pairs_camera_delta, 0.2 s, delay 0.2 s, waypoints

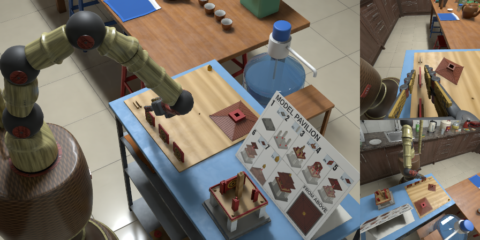R -106 -52 1950, -40 2 92, 84 -41 37, 26. Camera 1507, -1 -68 -73

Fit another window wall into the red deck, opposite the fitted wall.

position x=-9 y=+6 z=+22
